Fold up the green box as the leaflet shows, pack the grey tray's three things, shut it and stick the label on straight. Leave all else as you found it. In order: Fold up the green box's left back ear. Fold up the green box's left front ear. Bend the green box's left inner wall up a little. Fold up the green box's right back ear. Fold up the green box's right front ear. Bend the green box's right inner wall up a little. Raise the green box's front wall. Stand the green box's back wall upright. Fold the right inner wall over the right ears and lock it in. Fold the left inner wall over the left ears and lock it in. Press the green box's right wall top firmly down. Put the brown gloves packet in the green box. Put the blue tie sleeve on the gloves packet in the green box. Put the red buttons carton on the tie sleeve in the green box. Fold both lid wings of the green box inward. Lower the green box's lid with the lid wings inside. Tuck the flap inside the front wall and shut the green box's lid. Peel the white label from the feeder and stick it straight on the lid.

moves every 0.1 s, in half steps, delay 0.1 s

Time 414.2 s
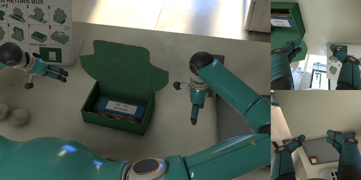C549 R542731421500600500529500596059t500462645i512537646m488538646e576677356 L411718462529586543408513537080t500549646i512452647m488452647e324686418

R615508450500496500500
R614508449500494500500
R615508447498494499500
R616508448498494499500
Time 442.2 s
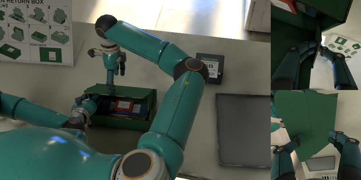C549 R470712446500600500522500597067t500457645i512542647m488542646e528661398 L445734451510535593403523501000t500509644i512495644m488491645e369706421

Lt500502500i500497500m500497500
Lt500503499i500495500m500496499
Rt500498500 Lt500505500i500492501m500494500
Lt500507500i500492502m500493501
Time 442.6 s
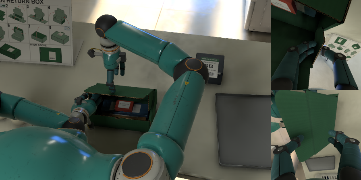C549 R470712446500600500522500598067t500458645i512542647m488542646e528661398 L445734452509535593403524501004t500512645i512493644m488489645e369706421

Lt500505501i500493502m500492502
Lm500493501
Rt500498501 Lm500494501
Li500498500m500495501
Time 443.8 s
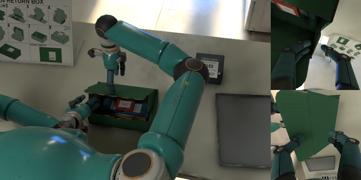C549 R470712446500600500522500598068t500457646i512542647m488542646e528661398 L443731444519536591404525510032t500524645i512477646m488473647e365705420

L426490504482504504500e413448499
L408492524476498502500e393430490
L401494529473498503500m500501500e386416479
L423496523477498503500e413428479
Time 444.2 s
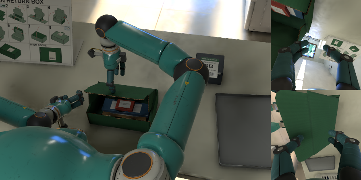C549 R470712446500600500522500598068t500456646i512542647m488542646e528661398 L426729445521549585403524509039t500528645i512472646m488472647e347694419

L465498510
hold
Rt500499500
hold
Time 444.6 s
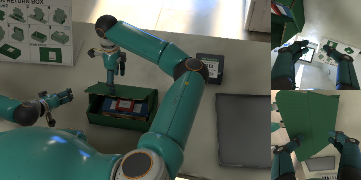C549 R470712446500600500522500598068t500456646i512542647m488542646e528661398 L418729447520556581403524507039t500529645i512472646m488472647e335685416

hold
R499510493 L507498536478512502500
R498520487 L515496571457524503500
R498522487 L519490580450526504500
R496522486 L519488577452524503500
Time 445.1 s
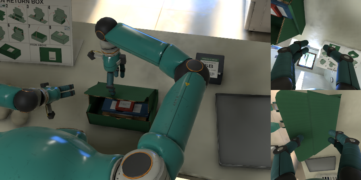C549 R470714444500600500522500598068t500457646i512542647m488542646e529662398 L420729454525568569404524511039t500529645i512472646m488473647e332675417

R497520485500502500500 L520488575454522500500
R497522485t500499499 L525492574456522501500e539482529
R496526486 L541500569458522502500e566510542
R497530485 L561512559461522501500
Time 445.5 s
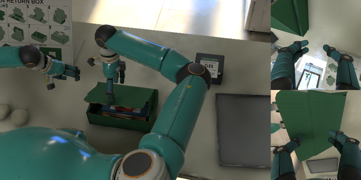C549 R469718441500600500523500597068t500457645i512542647m488542646e530665397 L425727470533587537406528519039t500529645i512472646m488473647e337664422

R497530485502500501500t500499500 L581520543470516499500
R497530485 L592530529481510501500
R497532485504500500500t500499501 L596536522485508503500
R497534485505500498500 L590536519487508502500
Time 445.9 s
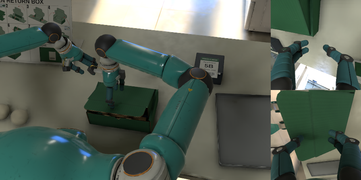C549 R469725438500600501523499597068t500457645i512542647m488542646e532669396 L442732480536593511408533524039t500529645i512472646m488473647e359671432

R498534487506500497500 L573538513491506500500
R497534489508500498500 L552540506496502500500
R497534489510500499500e506512494 L535546499
R499534490510498499500 L525550493500500500500
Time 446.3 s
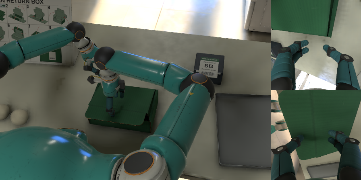C549 R468732435501600506523494597068t500457645i512542647m488542646e533673395 L458740483536593502409534525039t500529645i512472646m488473647e380677434

R498536492510498499500 L519552490
R498532495508500498500 L518544492
R499516497 L509524496
R498504499503500499500
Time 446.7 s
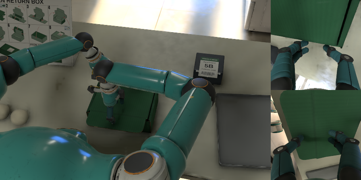C549 R468740434503599513523487597068t500457646i512542647m488542646e534676394 L463751481535594501409534525039t500529645i512472646m488473647e387683432

hold
R500502500 L500500500
hold
hold
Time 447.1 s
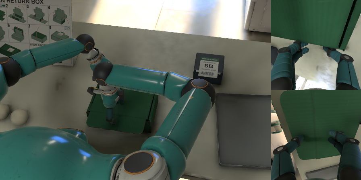C549 R468740434503599514522486596068t500457646i512542647m488542646e534677394 L464751481536593502409534525039t500529645i512472646m488473647e387683432

L502498501i500501500
hold
hold
hold
R497510498503500499500 L499500497
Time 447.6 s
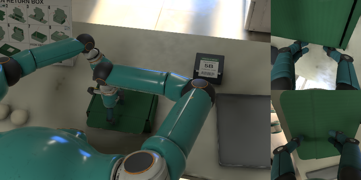C549 R468740434503599514523486596068t500456646i512542647m488542646e534677394 L464751481536593502409534525039t500529645i512473646m488473647e387683432

R495520497505500498500t500501500 L500500496
R497524501516500495500t500501500
R501520510527500492500 Li500499500
R503510515532500493500
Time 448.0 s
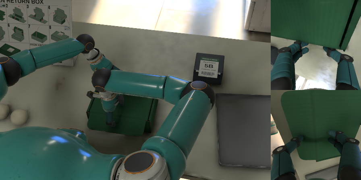C549 R467744434506597522522477595070t500455645i512542647m488542646e534678393 L464751481536593502409534525039t500529645i512473646m488473647e387683432

R504500518531500494500
R505496516521500496500t500506500
hold
Rt500509501 L499500497
